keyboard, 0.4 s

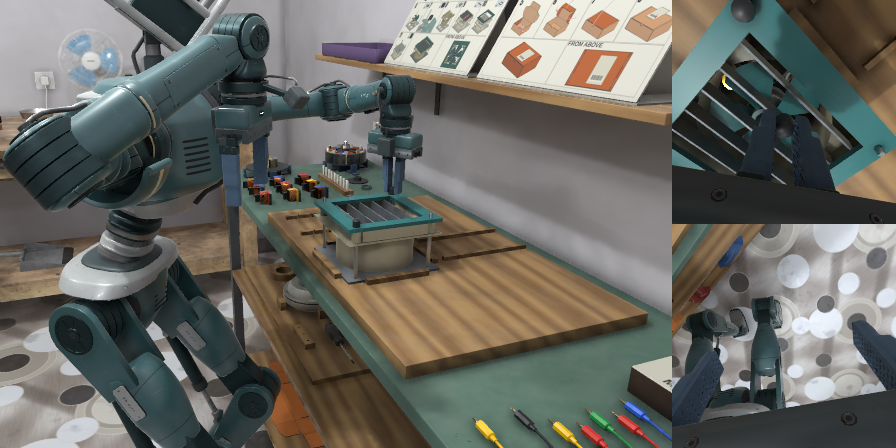R -128 233 844, 0 100 0, -19 0 -98, 110. L 126 349 1258, 0 100 1, 80 1 -60, 15. Base. Camera 1333, 0 33 95, 100 -1 0

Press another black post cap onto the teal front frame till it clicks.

L> d53 r7 s64 e23 x15
